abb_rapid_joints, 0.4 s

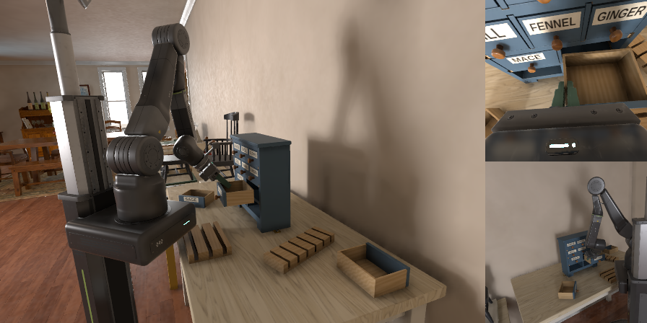R joints -92 40 123 74 -36 -24, 190 328 937, 55 41 -73, 60 -80 0, 5. Torso joints 536. Base. Camera 642 -585 1252, -38 90 -21, 93 38 -4
MoveAbsJ [-92.4,40.2,123.3,73.5,-36.0,-23.6], vmax, fine, tool0;
g_MoveTo 4.7;
Set_torso [536.1];
Set_base [0.0,0.0,0.0];

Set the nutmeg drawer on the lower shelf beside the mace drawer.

MoveAbsJ [-90.9,40.0,122.3,73.7,-35.3,-25.5], vmax, fine, tool0;
g_MoveTo 0.0;
